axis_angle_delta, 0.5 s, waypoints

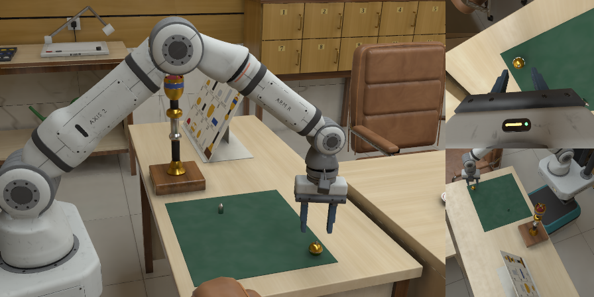R 647 -187 73, -1 -1 -100, -86 50 0, 48. Camera 20 -939 651, 42 83 -37, 89 -45 1

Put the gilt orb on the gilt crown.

position: 0.0 -0.4 -4.9; rotation: 0.24 -0.21 0.95 2.0
